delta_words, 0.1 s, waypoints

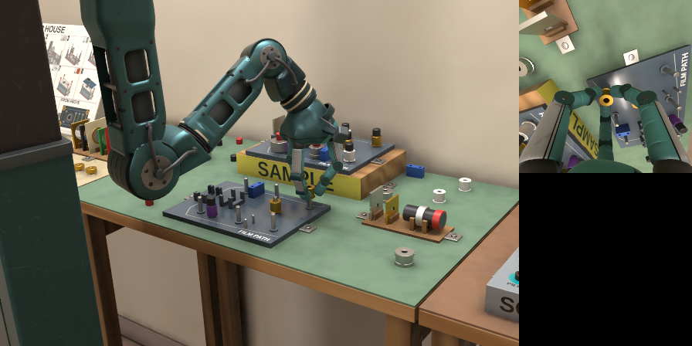R 65 431 1076, 0 100 0, -100 0 -3, 17, tips 0 -14 152, 14 8 152, -16 9 152. Base. Camera 480, -2 35 94, 100 6 0

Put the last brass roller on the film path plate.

R down 5 tipaway 0 close 14t500509496i488493494m511494494 B500500500
